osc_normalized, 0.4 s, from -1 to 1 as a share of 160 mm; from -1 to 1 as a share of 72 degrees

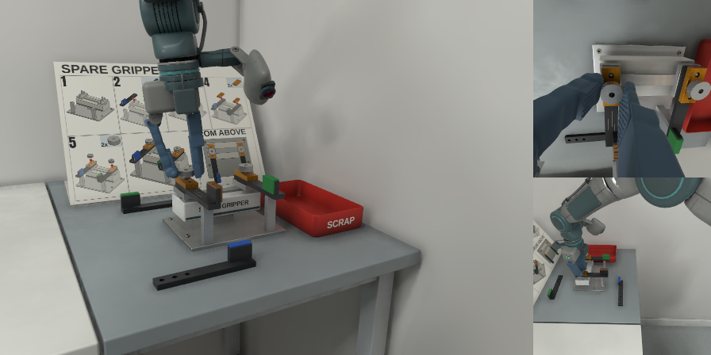R 657 -354 103, -1 -12 -99, -12 -99 12, 24. Base. Camera -23 -195 280, 89 -38 -26, -39 -92 3

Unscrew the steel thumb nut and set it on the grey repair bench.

[0.051, 0.015, 0.006, -0.007, 0.002, 0.565, 1.00, 0.000, 0.000, 0.000]
